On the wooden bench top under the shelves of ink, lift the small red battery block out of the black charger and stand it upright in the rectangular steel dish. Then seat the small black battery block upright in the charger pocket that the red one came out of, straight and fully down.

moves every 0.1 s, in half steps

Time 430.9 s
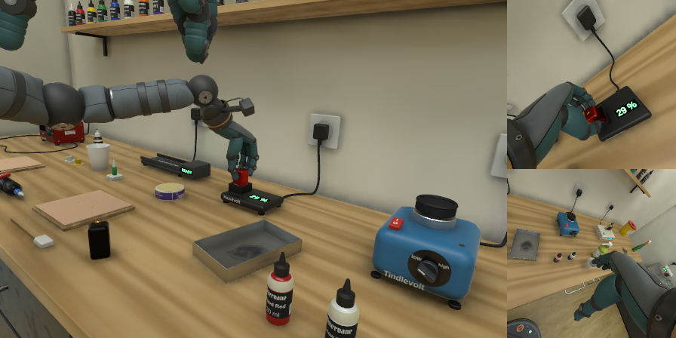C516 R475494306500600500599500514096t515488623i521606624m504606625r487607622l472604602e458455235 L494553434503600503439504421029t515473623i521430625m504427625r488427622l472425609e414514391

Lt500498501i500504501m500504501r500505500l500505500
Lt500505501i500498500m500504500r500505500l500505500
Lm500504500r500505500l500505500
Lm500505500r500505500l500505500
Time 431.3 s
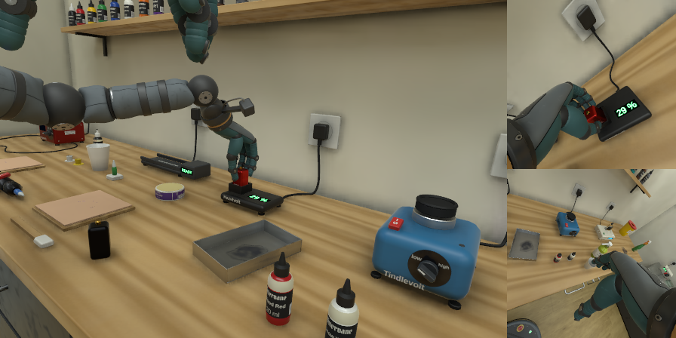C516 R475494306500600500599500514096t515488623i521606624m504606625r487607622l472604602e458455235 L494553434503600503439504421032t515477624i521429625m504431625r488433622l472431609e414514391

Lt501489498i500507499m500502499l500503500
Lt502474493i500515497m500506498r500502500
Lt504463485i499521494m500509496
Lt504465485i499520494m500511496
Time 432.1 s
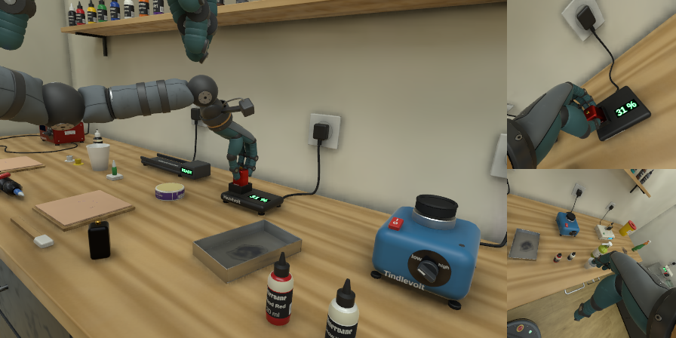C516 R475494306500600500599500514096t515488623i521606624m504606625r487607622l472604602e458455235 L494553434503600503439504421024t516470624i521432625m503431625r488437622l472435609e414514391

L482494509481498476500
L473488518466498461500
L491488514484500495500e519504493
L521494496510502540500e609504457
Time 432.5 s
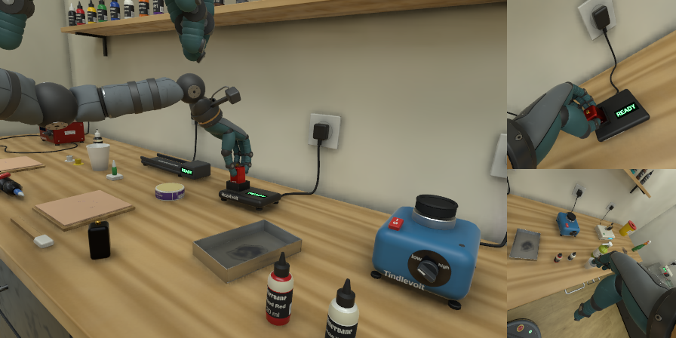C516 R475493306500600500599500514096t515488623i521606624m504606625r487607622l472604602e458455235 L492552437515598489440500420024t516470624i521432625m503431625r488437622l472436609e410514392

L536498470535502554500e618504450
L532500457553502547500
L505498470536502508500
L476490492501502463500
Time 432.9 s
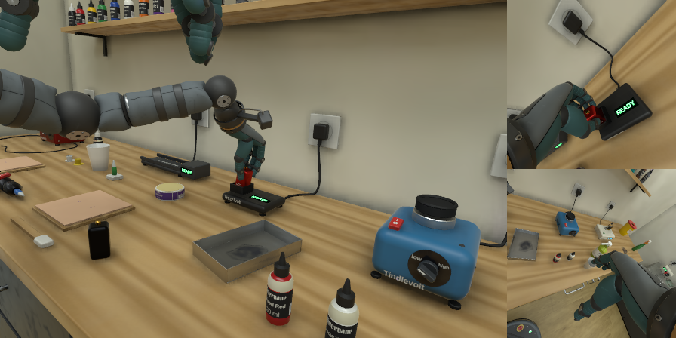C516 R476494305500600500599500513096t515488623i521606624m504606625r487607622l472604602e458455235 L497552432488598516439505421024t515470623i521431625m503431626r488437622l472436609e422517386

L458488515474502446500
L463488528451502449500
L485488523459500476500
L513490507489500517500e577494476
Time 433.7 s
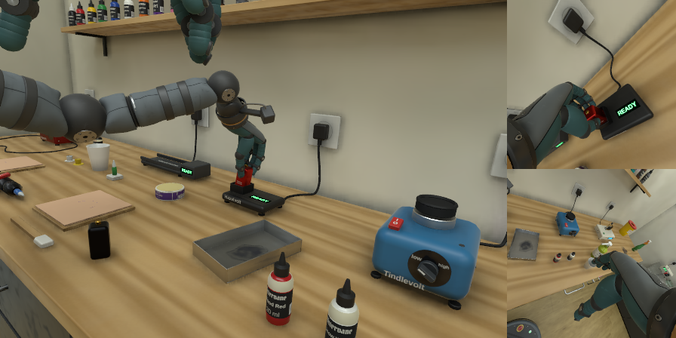C516 R476494305500600500599500513096t515488623i521606624m504606625r487607622l472604602e458455235 L497551433486598512439501421024t516470623i521431625m503431626r488437622l472436609e426517384

L470492498500502462500
L460488518471502445500
L464488530449502450500
L488488524460502480500e512488501
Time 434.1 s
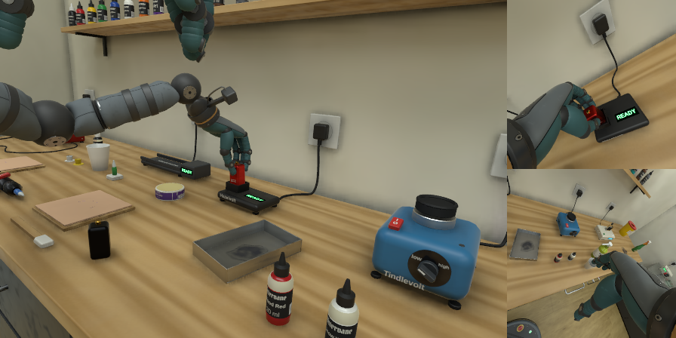C516 R475493306500600500599500514096t515488623i521606624m504606625r487607622l472604602e458455236 L491550436519598491440504420024t515470623i520431625m504431625r488437622l472436609e409521390

L513490504490500521500e580480477
L532492483515502546500e614470459
L531496468537502550500e592486455
L521500462553502542500
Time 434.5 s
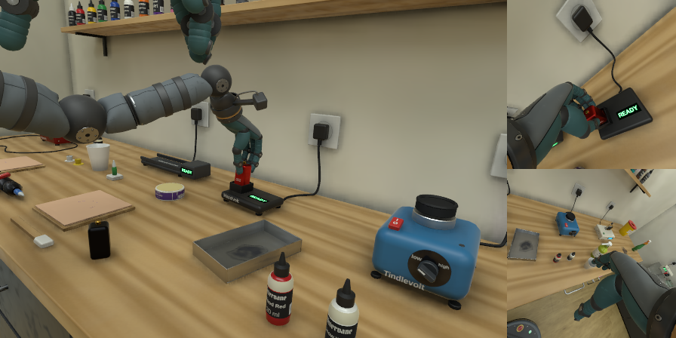C516 R476494305500600500599500513096t515488623i521606624m504606625r487607622l472604602e458455235 L496550433489599506439498421024t515470623i520431625m504431625r488437622l472436609e426518383

L495498478533502503500
L470492498499502460500
L458486519469502444500
L465486532449502450500
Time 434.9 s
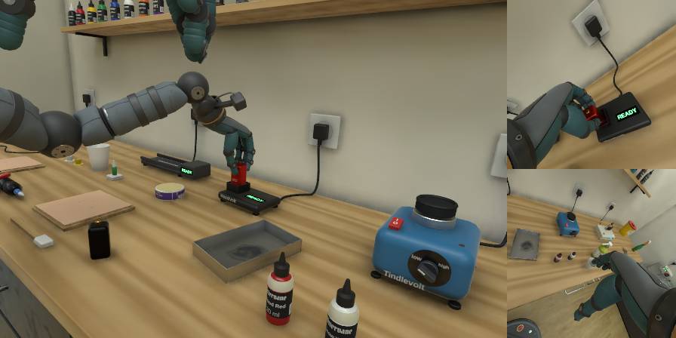C516 R475493306500600500599500514096t515488623i521606624m504606625r487607622l472604602e458455236 L492549434514599500440509421024t515470623i520431625m504431625r488437622l472436609e414525386

R500500496 L487486514478500480500
L511492478527498518500
L529498465544498545500e565498473
L536504474535498559500e610474456
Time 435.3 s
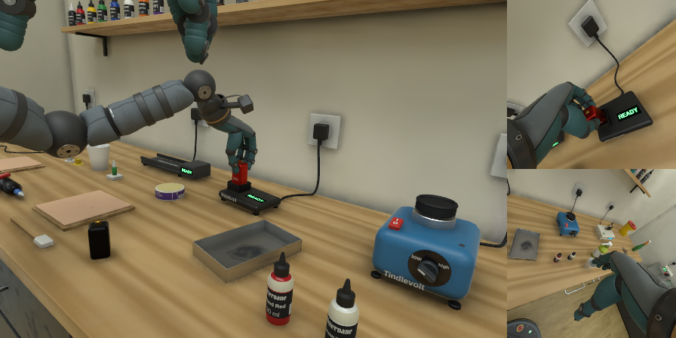C516 R475494306500600500599500514096t515488623i521606624m504606625r487607622l472604602e458455235 L495549433498599513439509421024t514470623i520431625m504431625r488437622l472436609e417525385

L524498494506498542500
L496486518469498500500
L471486526454498463500
L459490521465498441500
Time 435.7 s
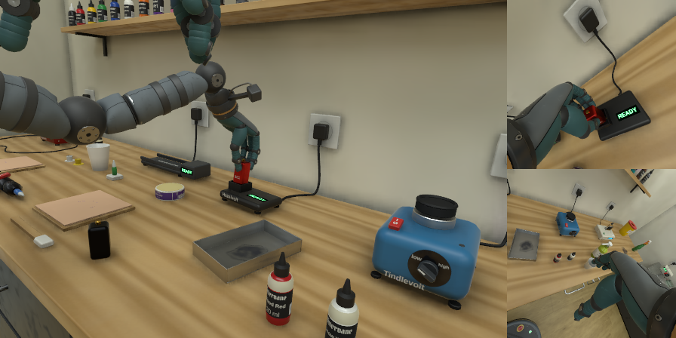C516 R475494306500600500599500514096t515488623i521606624m504606625r487607622l472604602e458455236 L494548435504600492440496420024t515470623i520431625m504431625r488437622l472436609e426518383

L464490505488498450500
L491488482524498490500
L518494466547498530500
L534506466542500555500
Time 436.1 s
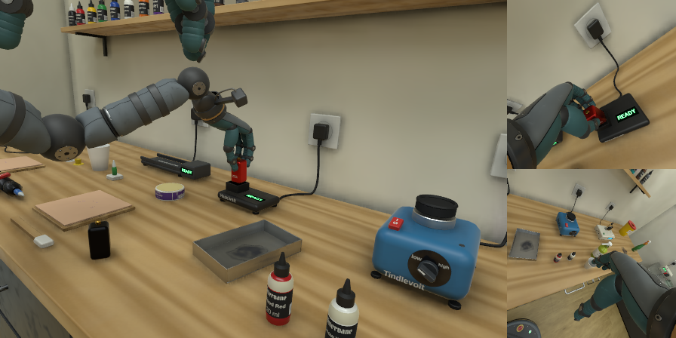C516 R475494306500600500599500514096t515488623i521606624m504606625r487607622l472604602e458455235 L494548433504599511440511421024t515470623i520431625m504431625r488437622l472436609e417526384

L535506484522498556500
L509496509486498521500
L482488525459498481500
L473484518474500471500
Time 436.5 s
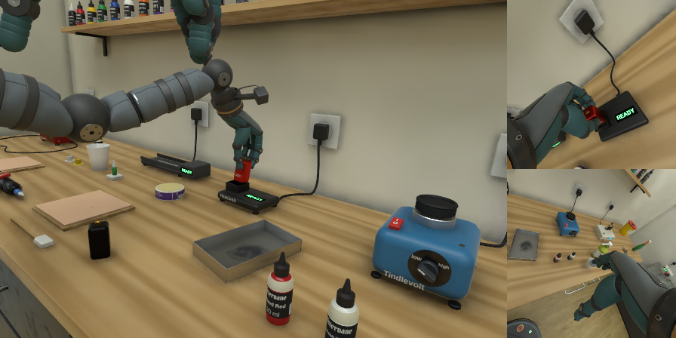C516 R476494306500600500599500514096t515488623i521606624m504606625r487607622l472604602e458455236 L495547435495600498440496420024t514470623i520431625m504431625r488437622l472436609e428517382

L482482496502500478500
L493488486510500488500
hold
hold
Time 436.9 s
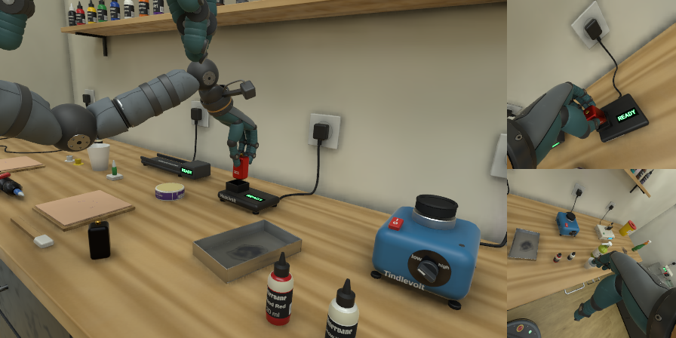C516 R475494305500600500599500514096t515488623i521606624m504606625r487607622l472604602e458455235 L494545434503600502439504421024t514470623i520431625m504431625r488437622l472436609e422522384

hold
hold
hold
L495496498
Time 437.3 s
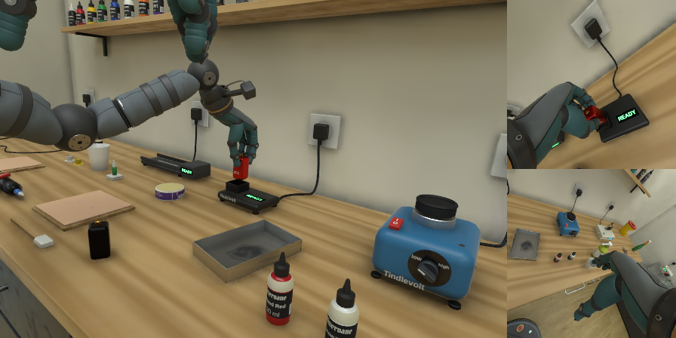C516 R475494306500600500599500514096t515488623i521606624m504606625r487607622l472604602e458455235 L494545434503600502439503421024t514470623i520431625m504431625r488437622l472436609e422522384

L495498498
L495498498
hold
hold
hold
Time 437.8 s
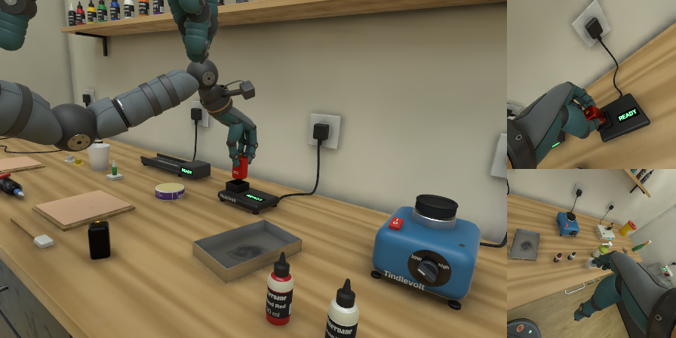C516 R475494306500600500599500514096t515488623i521606624m504606625r487607622l472604602e458455235 L494545434503600502439503421024t514470623i520431625m504431625r488437622l472436609e422522384

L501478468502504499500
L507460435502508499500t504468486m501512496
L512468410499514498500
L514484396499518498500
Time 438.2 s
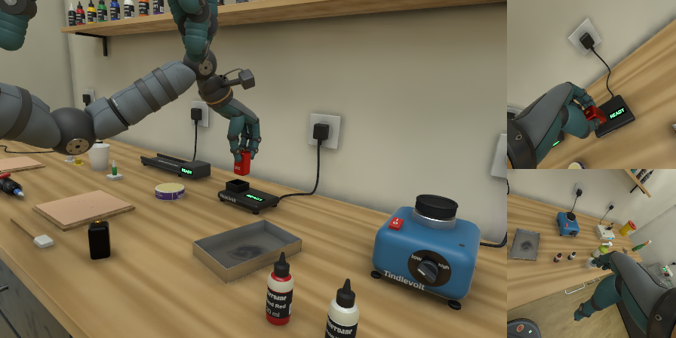C516 R475494306500600500599500514096t515488623i521606624m504606625r487607622l472604602e458455235 L495540423504600503435504424024t515470623i520431625m504431625r488437622l472436609e421524383

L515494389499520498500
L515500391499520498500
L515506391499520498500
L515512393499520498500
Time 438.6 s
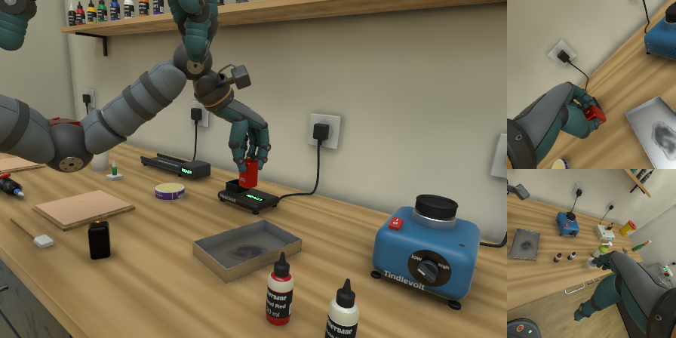C516 R475494306500600500599500514096t515488623i521606624m504606625r487607622l472604602e458455235 L499540402505600502426506433024t515470623i520431625m504431625r488437622l472436609e422530379

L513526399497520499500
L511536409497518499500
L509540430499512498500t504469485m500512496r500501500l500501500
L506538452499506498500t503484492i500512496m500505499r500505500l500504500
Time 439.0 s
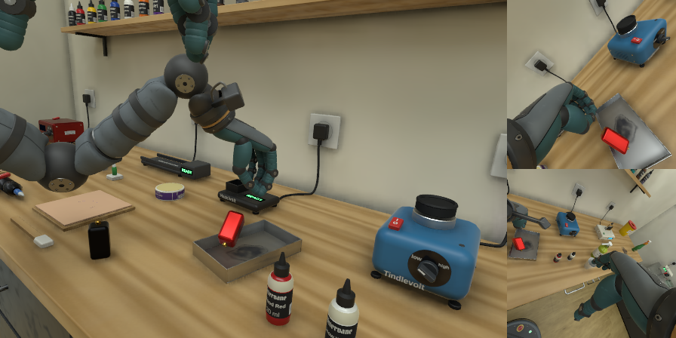C516 R475494306500600500599500514096t515488623i521606624m504606625r487607622l472604602e458455236 L502546381507600501417506444000t515451617i520444622m505442621r488437622l472436609e422537373

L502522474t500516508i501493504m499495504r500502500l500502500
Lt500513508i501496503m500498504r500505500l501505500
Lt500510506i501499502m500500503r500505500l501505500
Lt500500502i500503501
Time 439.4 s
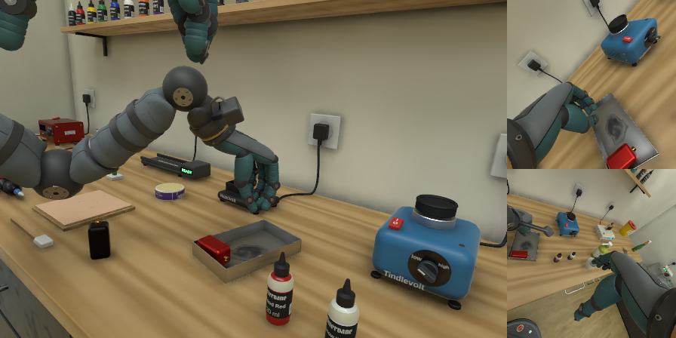C516 R475494306500600500599500514096t515488623i521606624m504606625r487607622l472604602e458455236 L503550377507600500416506445007t515462624i521439625m504441625r488442622l473441609e422539372

Lt500496500i500505500m500505500r500505500l500505500
Lt500496500i500505500m500505500r500505500l500504500
L498498496t500500501i500499501m500503500
Lt499515503i501484503m500490503r501507496l501503499
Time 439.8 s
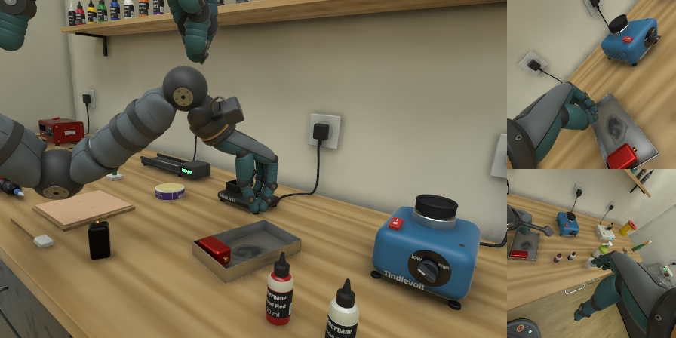C516 R475494306500600500599500514096t515488623i521606624m504606625r487607622l472604602e458455236 L503550377507600500416506445000t515458624i521444626m504446625r488448622l473446609e422539372

Lt500532503i502465502m500470504r503516478l506512490
Lt501539501i502462500m501458502r503516458l509519471
Lt501539497i501474498m502461498r502507455l506513457
Lt500527495i501481496m502477497r500496467l500502464
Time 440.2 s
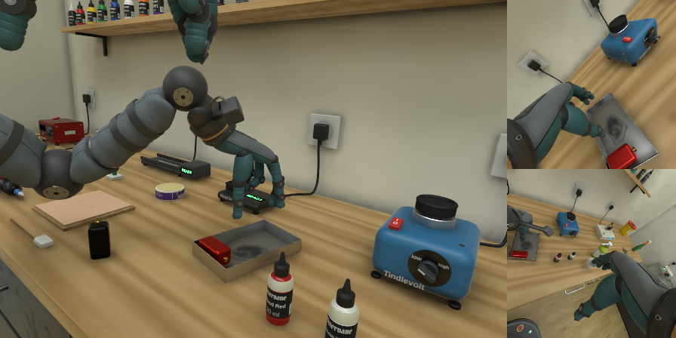C516 R475494306500600500599500514096t515488623i521606624m504606625r487607622l472604602e458455236 L503550377507600500416506445076t516497627i523405627m505407629r491466581l481465582e422539372

Lm501487497l499497481
Ll500498495
Ll500500498
hold
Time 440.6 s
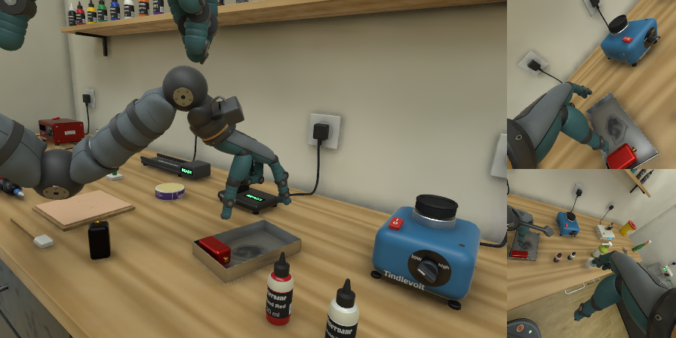C516 R475494306500600500599500514096t515488623i521606624m504606625r487607622l472604602e458455236 L503550377507600500416506445096t515512623i524395624m506394626r491460567l479462562e422539371

L495500496l500500498
L473502478499496503500
L447506458497490508500
L429508442497486511500l500499499
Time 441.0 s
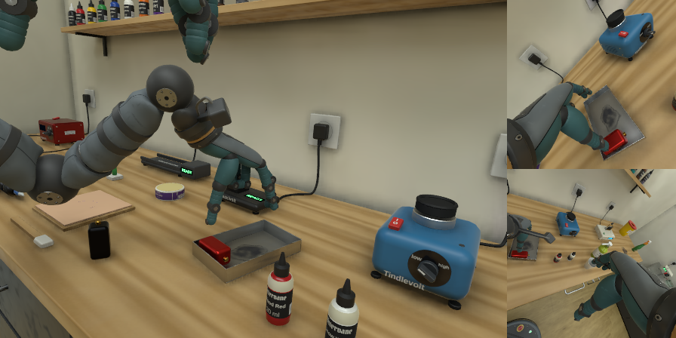C516 R475494306500600500599500514096t515488623i521606624m504606625r487607622l472604602e458455236 L495551371504600499419502441096t515512623i524394624m506394626r491460567l479462560e420541371

L424510436497486511500
L432508443497488511500
L446506452496490509500e492496511
L452506455496492509500e487452558
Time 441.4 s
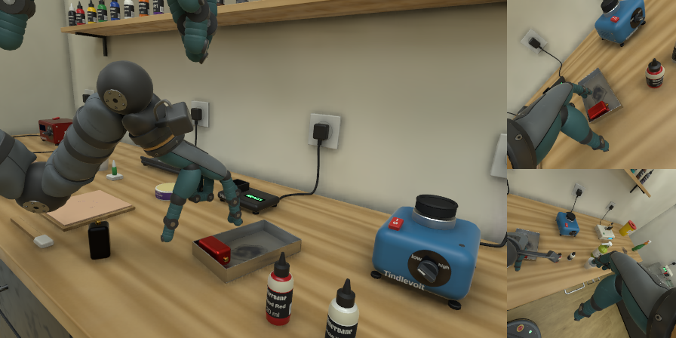C516 R475494306500600500599500514096t515488623i521606624m504606625r487607622l472604602e458455236 L482553359498600497424496435096t515512623i524394624m506394626r491460567l479461560e417544370

L446510456497494508500e485432575
L435516453e484440560
L445524459499498503500e484458540
L467530476498498501500e485480519
